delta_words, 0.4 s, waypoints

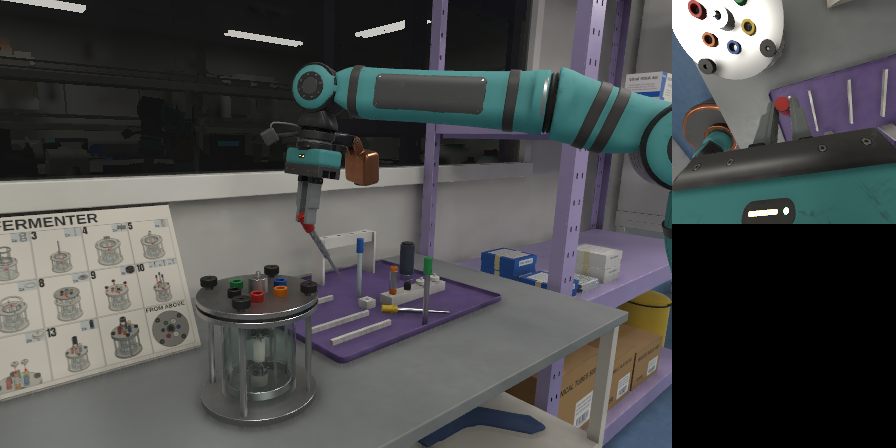R -52 142 819, -11 99 -8, -60 0 80, 17. Base. Camera 1212, 0 19 98, 100 -2 0

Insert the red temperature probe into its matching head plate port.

R left 45 up 108 near 134 tipnear 21 ccw 12 tipleft 24 close 17 B500500500
